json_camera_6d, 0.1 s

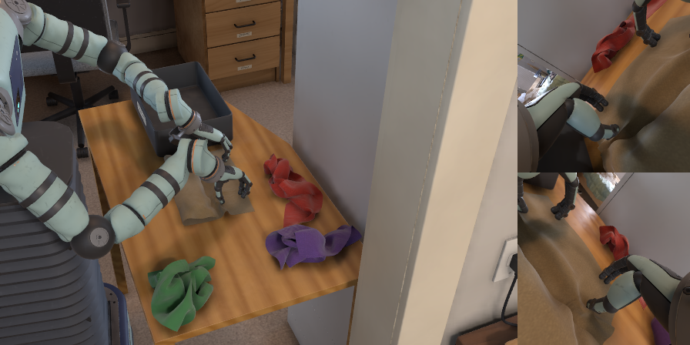R -66 58 1620, 3 77 64, 86 -34 37, 41, tips 12 12 105, 18 65 105, 3 66 106. L -118 -37 1739, 4 77 63, -98 14 -11, 38, tips 13 -16 104, 18 -66 105, 3 -66 105. Base. Camera 1877, 0 -78 -63
{"right": {"position": [-0.066, 0.058, 1.620], "rotation": [-0.503, -0.541, 0.674, 0.864, -0.343, 0.369], "gripper": 0.041, "thumb": [0.012, 0.012, 0.105], "index": [0.018, 0.065, 0.105], "middle": [0.003, 0.066, 0.106]}, "left": {"position": [-0.118, -0.037, 1.739], "rotation": [0.178, 0.617, -0.767, -0.983, 0.141, -0.115], "gripper": 0.038, "thumb": [0.013, -0.016, 0.104], "index": [0.018, -0.066, 0.105], "middle": [0.003, -0.066, 0.105]}, "base": [0.000, 0.000, 0.000]}

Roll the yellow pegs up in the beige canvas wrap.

{"right": {"position": [-0.067, 0.062, 1.621], "rotation": [-0.503, -0.541, 0.674, 0.864, -0.344, 0.368], "gripper": 0.047, "thumb": [0.013, 0.008, 0.105], "index": [0.018, 0.065, 0.105], "middle": [0.003, 0.066, 0.106]}, "left": {"position": [-0.119, -0.034, 1.741], "rotation": [0.178, 0.617, -0.766, -0.983, 0.141, -0.115], "gripper": 0.049, "thumb": [0.013, -0.004, 0.105], "index": [0.018, -0.065, 0.105], "middle": [0.003, -0.066, 0.105]}, "base": [0.000, 0.000, 0.000]}
